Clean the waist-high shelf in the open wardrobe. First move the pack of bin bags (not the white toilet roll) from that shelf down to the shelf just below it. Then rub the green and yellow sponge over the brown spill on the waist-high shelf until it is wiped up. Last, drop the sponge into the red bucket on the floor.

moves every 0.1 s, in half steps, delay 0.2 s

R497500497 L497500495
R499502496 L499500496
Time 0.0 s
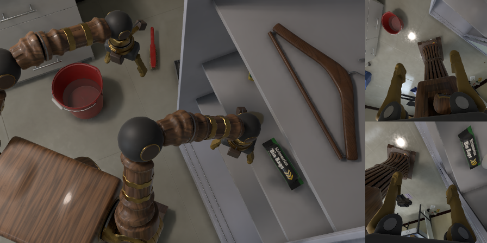C570 R542786335499600499593501463100e478694310 L463770396500600500593500462100e398701352

R499510496e518528527 L499510496e521542530
R499522496e518542525 L497524495e520554528
R499538498e516558525 L497538497e520570528
R499550498e518568525 L497550497e520580528
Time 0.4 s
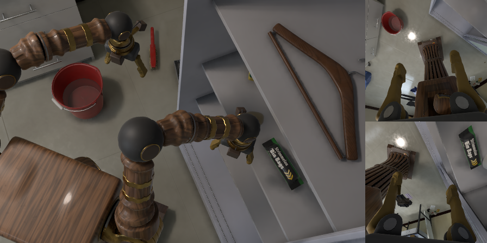C570 R542788335499600498593500463100e479695310 L463771396500600500593500462100e398702352

R499562498e520574528 L497562497e521586530
R499568496e522576528 L499568496e521588530
R499564496e520574528 L497566495e521586530
R499556496e518572525 L497556495e520584528
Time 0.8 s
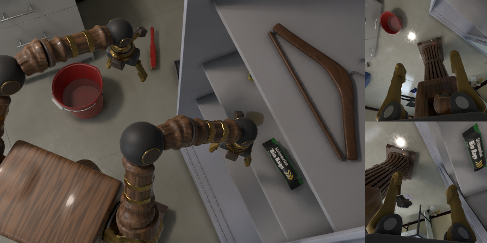C570 R542796335499600498593501463100e479702310 L463779396500600500593500462100e398708352

R499552496e516572525 L497554495e520584528
R499552498e516572525 L497554497e520584528
R499554498e516572527 L499556498e520584528
R499552498e516572527 L499554498e520582528
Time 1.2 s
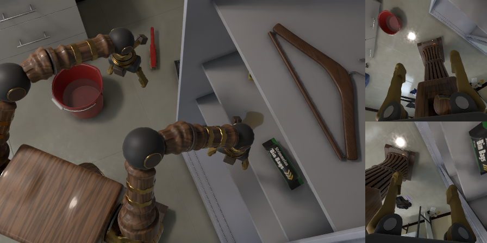C570 R542806335499600499593501463100e479711310 L463789396500600500593500462100e398718352

R499554496e516570525 L499552496e520582528
R499552496e516570525 L497552495e518582527
R499552496e516570525 L497552495e518582525
R500552498e514570524 L497552497e518582525
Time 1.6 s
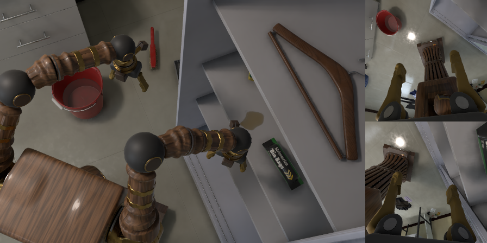C570 R542815335499600499593500463100e479720310 L463798396500600500593500462100e398727353

R499552498e514570524 L497552497e518582525
R499552498e514570524 L499552496e518582525
R499552496e514570524 L499552496e518582525
R499550496e515570522 L499550496e518582525
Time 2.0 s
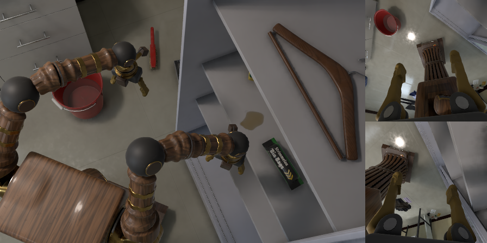C570 R542825335499600498593500463100e479731310 L463808396500600500593500462100e398738353

R499542496e511568521 L497542497e516580525
R499530498e511556521 L497530497e516568525
Re511540521 L497516497e516552525
hold
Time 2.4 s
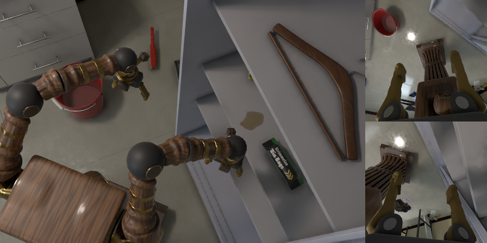C570 R542832335499600498593500463100e479739310 L463815396500600500593500462100e398746353

hold
hold
R500500498
R508498500496496499500
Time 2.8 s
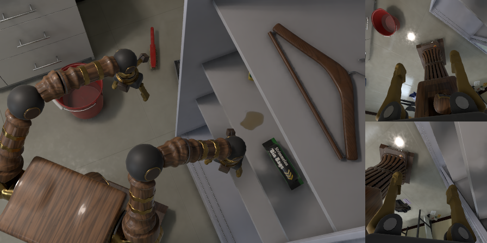C570 R542833335499600498593500463100e478741310 L463816396500600500593500462100e398748353

R518494503490488499495
R533490508482480499500
R546486514474470497492
R555482518470466496500
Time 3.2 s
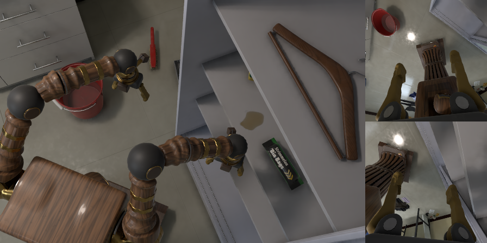C570 R544832335499600495594499466096e479741311 L463816396500600500593500462100e398748353

R561478520468462496496
R562476522466462497500
R564474525466462497497
R564474525466460495500
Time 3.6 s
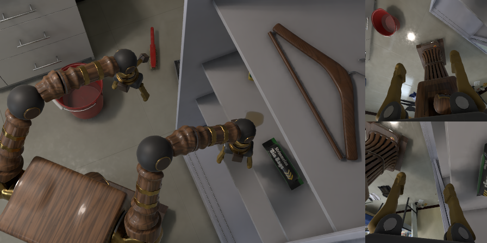C570 R553829339503598479599494485088e485746317 L463816396500600500593500462100e398748353

R564474525466460495497
R566474525466460495500
R570476526464462495500
R575482523464462495500
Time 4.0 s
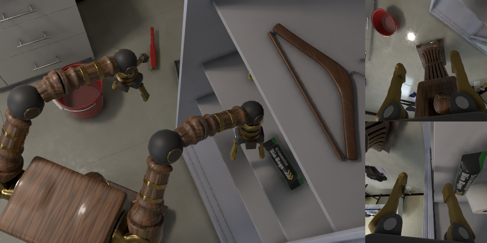C570 R564825343511592462599492509081e491753324 L463816396500600500593500462100e398748353

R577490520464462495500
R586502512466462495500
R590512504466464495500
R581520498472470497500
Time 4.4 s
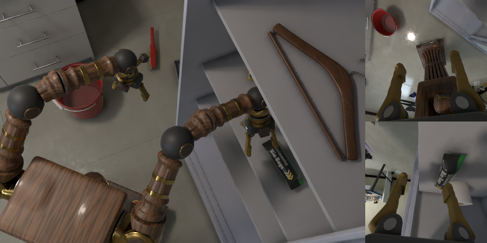C570 R576823348522583448595494531081e499762330 L463816396500600500593500462100e398748353

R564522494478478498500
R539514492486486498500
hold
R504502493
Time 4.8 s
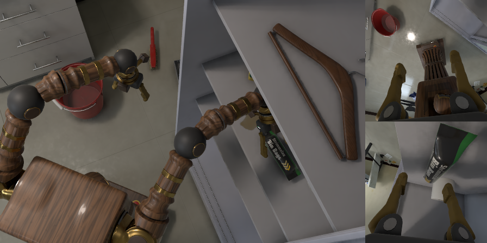C570 R589826349532574440589499546081e509772333 L463816396500600500593500462100e398748353

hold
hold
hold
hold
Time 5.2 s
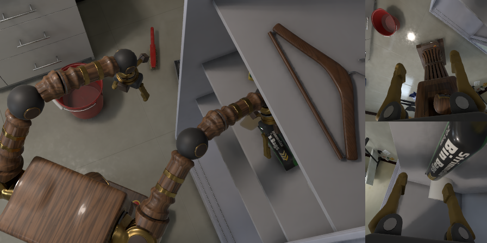C570 R591826348533572439588500548081e511775334 L463816396500600500593500462100e398748353

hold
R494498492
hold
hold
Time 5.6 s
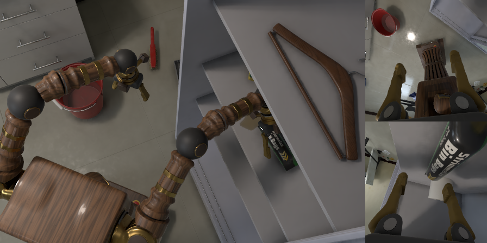C570 R591826348533572439588500548081e510775334 L463816396500600500593500462100e398748353

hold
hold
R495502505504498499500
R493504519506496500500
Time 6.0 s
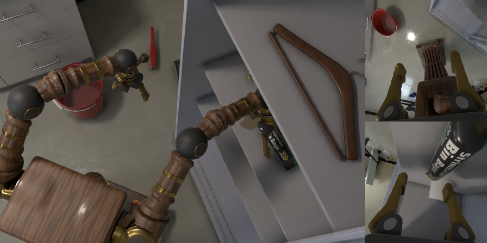C570 R591826348533572439588500548081e510774334 L463816396500600500593500462100e398748353

R491506541511494499500
R490510555513494499500
R493520552513494499500
R496530538513494499500
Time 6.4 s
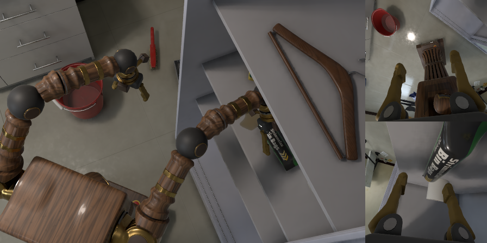C570 R590827353535574443587497550081e510775334 L463816396500600500593500462100e398748353

R505542512
R512550486
R515552473
R515550467
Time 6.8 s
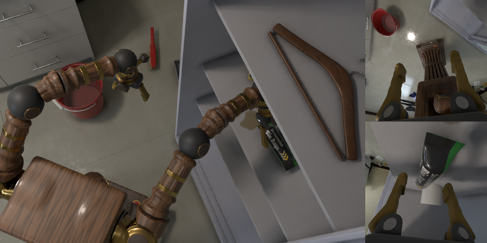C570 R591832360537577448585494552081e512779335 L463816396500600500593500462100e398748353

R511538472
R508528477
R502516484
Re516546508
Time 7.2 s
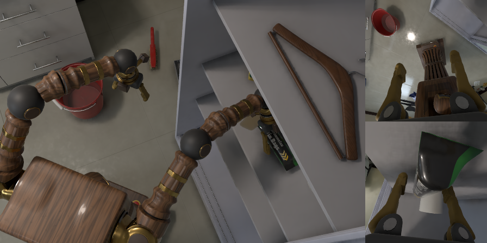C570 R594839356537577449585494552081e514781335 L463816396500600500593500462100e398748353

hold
R495500495500498500460
R496500493500498500460
R496500493500500500460
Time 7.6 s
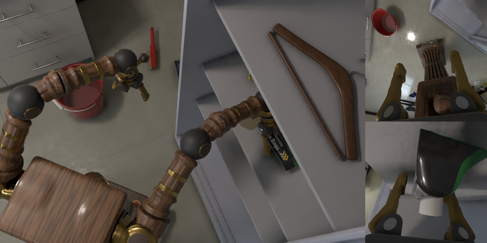C570 R595841355537577449585494552081e514781336 L463816396500600500593500462100e398748353

R494498492502500500469
hold
hold
hold
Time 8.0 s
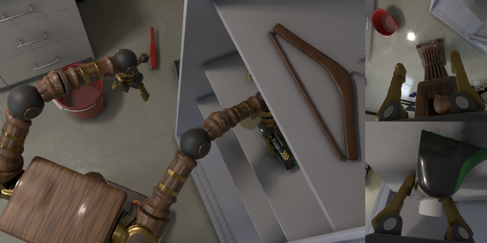C570 R595841355537578449585494552049e513781336 L463816396500600500593500462100e398748353

hold
R495498495
R495496495
R492490492
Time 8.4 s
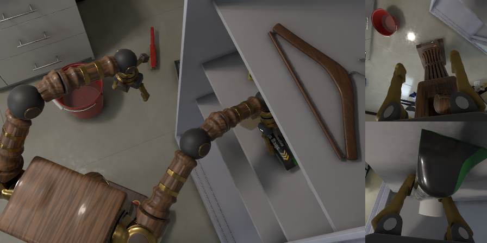C570 R595841355537578449585494552048e513781336 L463816396500600500593500462100e398748353

R486480490
R480464489
R475452485
R475452485
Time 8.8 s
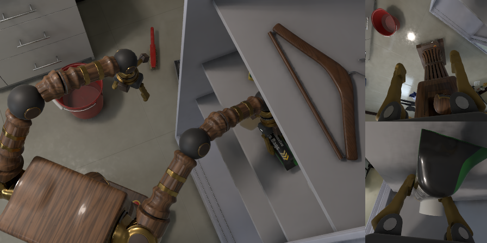C570 R594840355537578449585494552048e513780335 L463816396500600500593500462100e398748353

R478460488
R486474490
hold
hold
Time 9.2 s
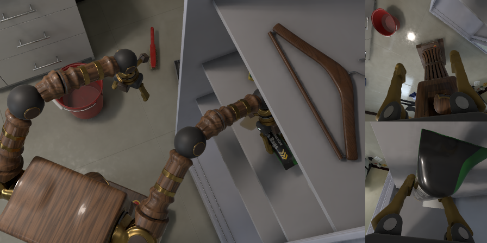C570 R591833353537578449585494552048e509774334 L463816396500600500593500462100e398748353

hold
hold
R478494488500500500500
R456490476500500502500
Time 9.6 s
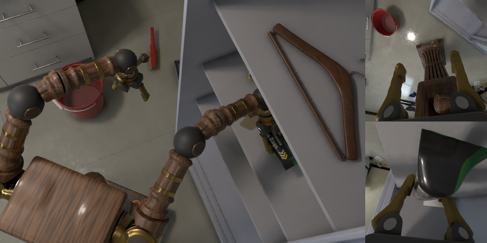C570 R591832353537578449585494552048e508774334 L463816396500600500593500462100e398748353

R424486460499500506500
R397486445498500508500
R377494433497500512500
R370508425498500514500e413458492
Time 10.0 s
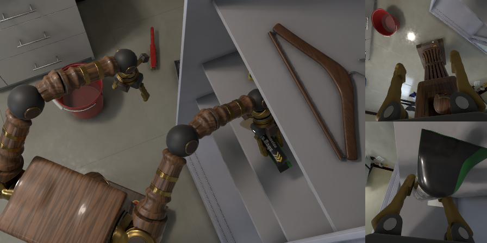C570 R584831350536578449585495552048e503769334 L463816396500600500593500462100e398748353

R374532426500500516500
R386560429502498517500e451480491
R401588442504496516500e483492496
R419612452505492514500
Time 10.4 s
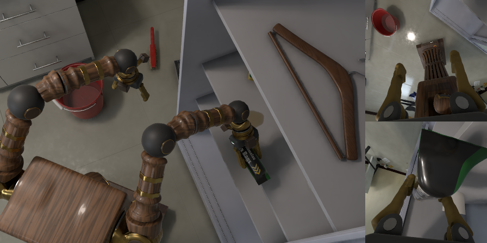C570 R564834339531580449585501553048e487758330 L463816396500600500593500462100e398748353

R436628467505490512500
R452638477506488508500
R468644488505486505500
R480648497504484501500
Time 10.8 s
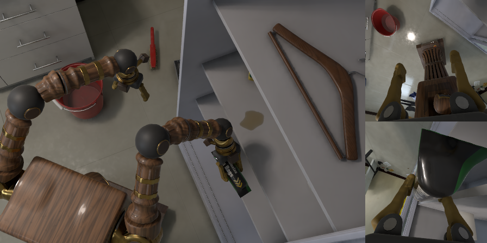C570 R552852332527584452582506557048e483756329 L463816396500600500593500462100e398748353

R494648507502480499500
R507646514501478494500
R525640525500474492500
R540634537499472489500
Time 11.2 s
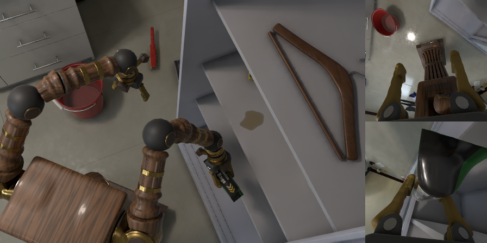C570 R549876332531584456577506564048e487766337 L463816396500600500593500462100e398748353

R559622550497468487500
R575608563498466485500
R589592572498464485500
R597580579500464485500e539640510
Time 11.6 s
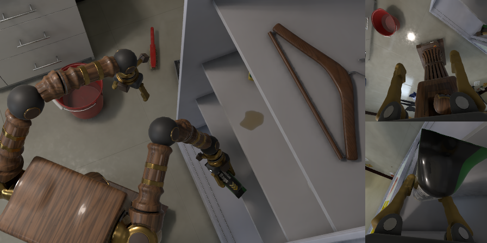C570 R558900340543581461564503576048e491792348 L463816396500600500593500462100e398748353

R608566579501464488500
R617558575503464488500
R625550569506464491500
R627546560508466494500
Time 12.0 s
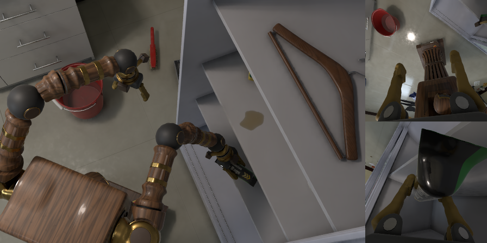C570 R572912351554578468551500586048e495807349 L463816396500600500593500462100e398748353

R616542546509470496500
R597542533507476498500
R567538519507484498500
R541534509
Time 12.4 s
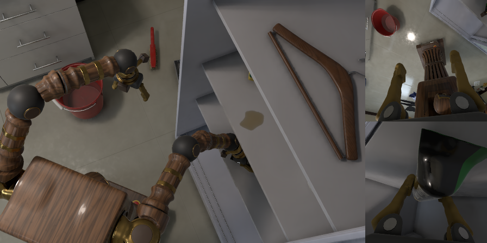C570 R591921361560578481535496594048e509822344 L463816396500600500593500462100e398747353

R520524501
R507514498500498498500
hold
hold
